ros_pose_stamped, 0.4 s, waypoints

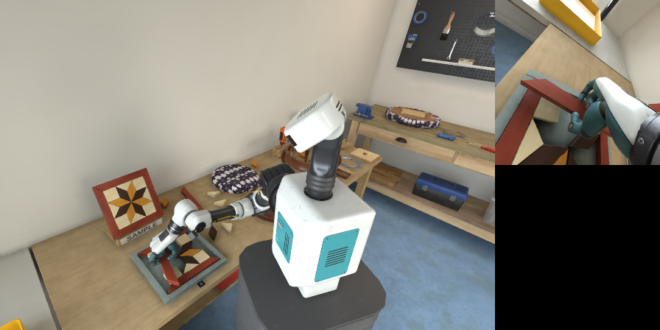R 390 -309 57, 0 0 -100, 96 27 0, 14, tips 17 26 107, 17 66 108, 6 45 62, -10 43 55, -22 42 51. Base. Camera 361 435 884, -31 -82 -48, -95 31 7
pose: {position: {x: 0.3896, y: -0.3090, z: 0.0574}, orientation: {x: 0.606, y: 0.796, z: 0.001, w: 0.002}}
gripper: {position: 0.0143}
thumb: {thumb_x: 0.0173, thumb_y: 0.0263, thumb_z: 0.1068}
index: {index_x: 0.0173, index_y: 0.0664, index_z: 0.1080}
middle: {middle_x: 0.0064, middle_y: 0.0449, middle_z: 0.0624}
ring: {ring_x: -0.0100, ring_y: 0.0432, ring_z: 0.0555}
little: {little_x: -0.0219, little_y: 0.0419, little_z: 0.0511}
base: {forward: 0.0000, left: 0.0000, turn_left: 0.000}

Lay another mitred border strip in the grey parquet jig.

pose: {position: {x: 0.3883, y: -0.3090, z: 0.0582}, orientation: {x: 0.606, y: 0.796, z: 0.002, w: 0.002}}
gripper: {position: 0.0000}
thumb: {thumb_x: 0.0180, thumb_y: 0.0332, thumb_z: 0.1045}
index: {index_x: 0.0184, index_y: 0.0603, index_z: 0.1053}
middle: {middle_x: 0.0064, middle_y: 0.0444, middle_z: 0.0627}
ring: {ring_x: -0.0103, ring_y: 0.0427, ring_z: 0.0556}
little: {little_x: -0.0212, little_y: 0.0410, little_z: 0.0518}
base: {forward: -0.0664, left: -0.0497, turn_left: 0.060}
